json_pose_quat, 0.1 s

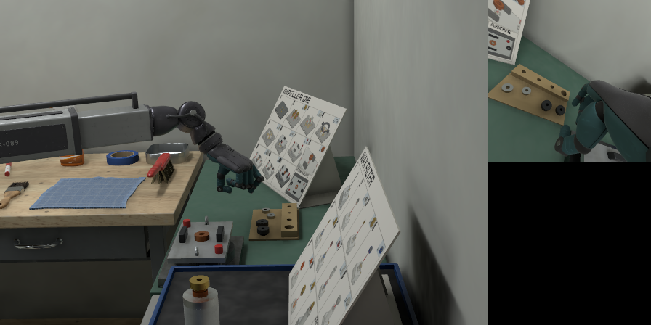R 741 -239 1005, 1 -2 -100, 64 -77 2, 22, tips 17 19 106, 16 76 105, 6 36 87, -9 31 78, -18 32 70. Base. Camera -135 -1651 1573, 51 81 -28, 84 -54 -4
{"arm": {"position": [0.741, -0.239, 1.005], "rotation": [0.009, 0.941, 0.338, 0.003], "gripper": 0.022, "thumb": [0.017, 0.019, 0.106], "index": [0.016, 0.076, 0.105], "middle": [0.006, 0.036, 0.087], "ring": [-0.009, 0.031, 0.078], "little": [-0.018, 0.032, 0.070]}, "base": [0.000, 0.000, 0.000]}

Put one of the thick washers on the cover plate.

{"arm": {"position": [0.785, -0.213, 0.991], "rotation": [0.005, 0.895, 0.446, 0.009], "gripper": 0.016, "thumb": [0.017, 0.024, 0.104], "index": [0.017, 0.071, 0.104], "middle": [0.006, 0.036, 0.086], "ring": [-0.008, 0.031, 0.077]}}
